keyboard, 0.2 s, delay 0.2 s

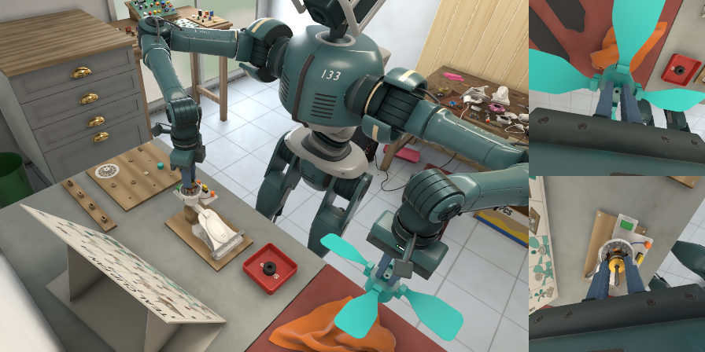R -156 644 689, 0 100 0, 17 0 99, 23. L 264 539 348, 0 100 1, -74 -1 67, 13. Base. Camera 1615, 5 67 74, 100 -7 0

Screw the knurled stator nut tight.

R> e24 x23 L> x13
